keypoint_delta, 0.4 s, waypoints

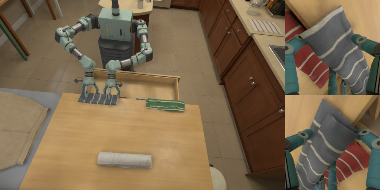R -342 988 673, -4 79 -61, 7 61 79, 84, tips 0 -51 146, 43 25 147, -43 25 146. L -174 987 661, -4 79 -61, -7 -61 -79, 84, tips 0 51 146, 43 -25 146, -44 -25 147. Base. Camera 1848, 6 82 58, 100 -7 0

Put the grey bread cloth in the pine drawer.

R501495502500512514498491488t500506500i494497500m506496500 L501494501500514516498492491t500491499i489507499m511507499 B500500500
